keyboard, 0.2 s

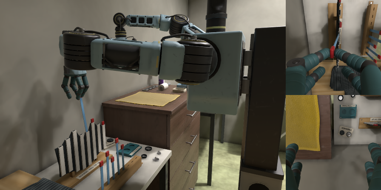R -115 56 1125, 0 100 0, -46 0 -89, 112, tips 19 -66 131, 19 66 131, -19 66 131, -19 -66 131. L -273 168 819, 0 100 0, 89 0 -46, 3, tips 19 8 129, 19 -12 131, -19 -22 131, -19 23 131. Base. Camera 449, 0 21 98, 100 2 0

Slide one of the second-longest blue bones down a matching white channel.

L> f3 x2
